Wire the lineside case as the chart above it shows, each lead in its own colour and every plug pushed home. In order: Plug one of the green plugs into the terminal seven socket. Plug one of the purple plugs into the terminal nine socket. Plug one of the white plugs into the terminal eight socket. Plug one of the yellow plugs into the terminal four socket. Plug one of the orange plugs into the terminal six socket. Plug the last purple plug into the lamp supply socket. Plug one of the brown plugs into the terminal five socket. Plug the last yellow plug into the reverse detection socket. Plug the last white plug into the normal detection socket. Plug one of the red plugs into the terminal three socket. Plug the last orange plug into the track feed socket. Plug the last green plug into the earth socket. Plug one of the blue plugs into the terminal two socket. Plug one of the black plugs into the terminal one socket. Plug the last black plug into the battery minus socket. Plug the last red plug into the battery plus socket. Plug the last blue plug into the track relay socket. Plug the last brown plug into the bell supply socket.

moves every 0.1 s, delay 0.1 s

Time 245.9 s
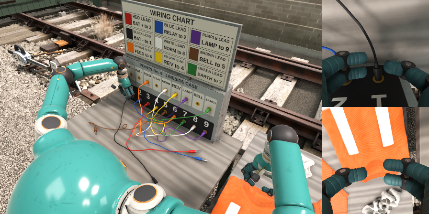C538 R583669358500600500434500575022t500480629i512518631m488519630e558623288 L448695524507600507435499576022t500520630i512481631m488481630e384635478

L477476456499516500500
L482479451498516500500
L488482447498517501500
L494486447499517501500
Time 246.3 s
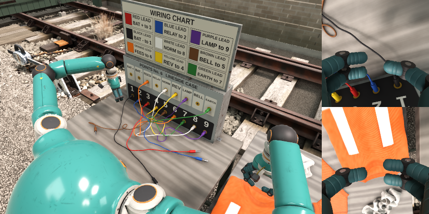C538 R583669357500600500433500575022t500480629i512518631m488519630e558623288 L439684504508600504456499590022t500520630i512481631m488481630e367629472

L499489448499517501500
L505493450498517502500
L511495449498517501500
L517496448499517501500e511493504
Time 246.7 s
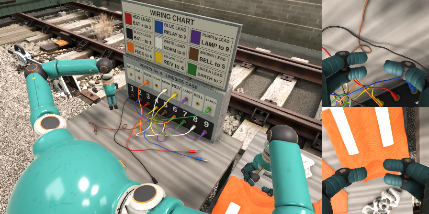C538 R583669357500600500434500575022t500480629i512518631m488519630e558623288 L440680481507600502481499598022t500520630i512481631m488481630e362626468

L521496448499516501500e522495509
L524497448499516501500e531497512
L526499449499517501500e538497513
L527499451499517501500e544498513
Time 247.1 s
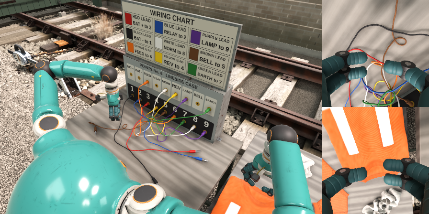C538 R583670357500600499434500575022t500480629i512518631m488519630e558623288 L451679455505600500509499600022t500520630i512481631m488481630e375624473

L529500453499516501500e550497511
L531503455499516501500e557497507
L532506456500517501500
L533508456500517501500
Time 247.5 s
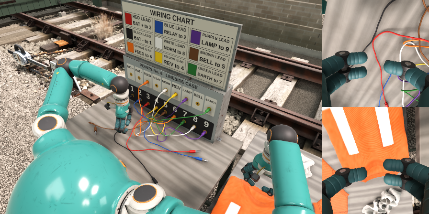C538 R583669357500600500434500575022t500480629i512518631m488519630e558623288 L464680434503600499534500594022t500520630i512481631m488481630e400623477

L535509456499516500500
L535511457499516500500
L533512458500517500500e559504482
L531514459500517500500e555505478
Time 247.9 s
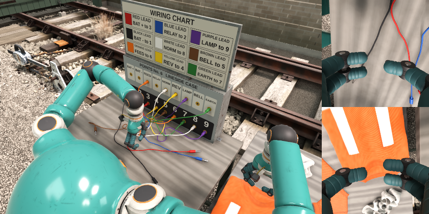C538 R583669358500600499434500575022t500480629i512518631m488519630e558623288 L479685415501600498557501582022t500520630i512481631m488481630e428625471

L528517461500516501500e549508477
L526523463500516500500
L524531464500517500500
L520532470500515500500
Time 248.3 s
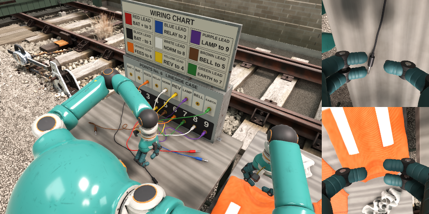C538 R583669357500600500434500575022t500480629i512518631m488519630e558623288 L491695398499600499576502565022t500520630i512481631m488481630e450631460

L515527477500511500500
L509518486500507500500
hold
L500501500500500499500
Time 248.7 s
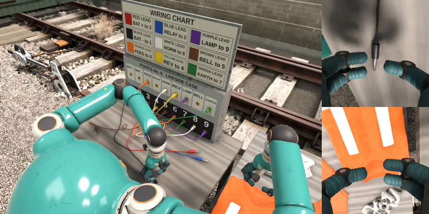C538 R583669357500600500433500575022t500480629i512518631m488519630e558623288 L495703391498600499583502555022t500520630i512481631m488481630e457636454

hold
L500500500
L499504502
L496513505
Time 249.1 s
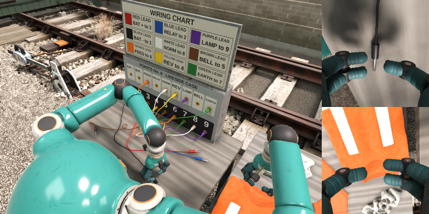C538 R583669357500600500434500575022t500480629i512518631m488519630e558623288 L495704391499600499583501556022t500520630i512481631m488481630e457636454

L494519506
L496520505
L498518503
L499515501
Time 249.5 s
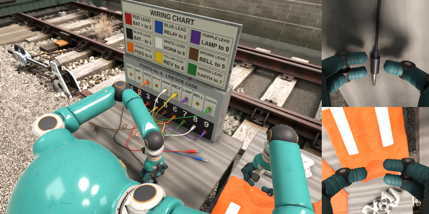C538 R583669357500600500434500575022t500480629i512518631m488519630e558623288 L494713393499600499583501556022t500520630i512481631m488481630e455641457

L500510500t500495500i500505500m500505500
hold
Li500505500
Lt500497500i500505500m500505500
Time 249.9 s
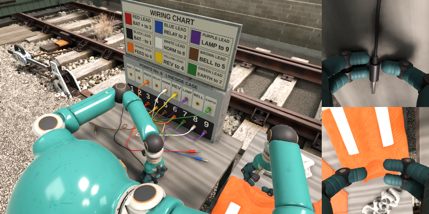C538 R583669357500600500434500575022t500480629i512518631m488519630e558623288 L494715393499600499583501556013t500516629i512486630m488485630e455643457

Li500505500
Lt500500501m500502501
Lt500503500i500505500m500499500
Lt500492496i500506497m500507497
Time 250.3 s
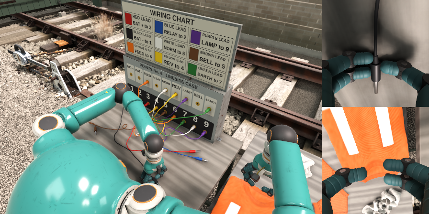C538 R583669357500600500434500575022t500480629i512518631m488519630e558623288 L494714393499600499583501556009t500515629i512489630m488487630e455643457

Lt500483489i500513492m500514492
Lt500476483i500517488m500520488
L500500500t500477483i500519487m500520487
L500497500t500478484
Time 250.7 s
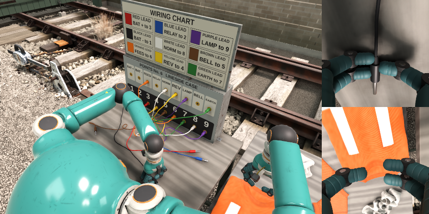C538 R583669357500600500434500575022t500480629i512518631m488519630e558623288 L494715393499600499583501556005t500512627i512491629m488488629e455643457

L501490502500498500500
L502479505500495500500m500521487
L500468510500489500500
L497457518500483500500
